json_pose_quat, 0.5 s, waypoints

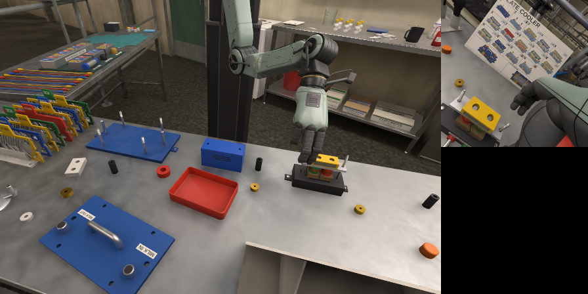R 540 329 128, -1 -1 -100, 100 -4 -1, 70, tips 19 11 148, 31 101 150, 9 101 150, -13 48 80. Camera 1079 192 518, -77 -16 -62, -21 98 2
{"arm": {"position": [0.540, 0.329, 0.128], "rotation": [0.002, 0.721, 0.693, -0.006], "gripper": 0.070, "thumb": [0.019, 0.011, 0.148], "index": [0.031, 0.101, 0.150], "middle": [0.009, 0.101, 0.150], "ring": [-0.013, 0.048, 0.080]}}

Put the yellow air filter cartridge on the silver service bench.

{"arm": {"position": [0.544, 0.388, 0.131], "rotation": [0.000, 0.721, 0.693, -0.002], "thumb": [0.020, 0.011, 0.148], "index": [0.031, 0.100, 0.150], "ring": [-0.013, 0.048, 0.079]}}
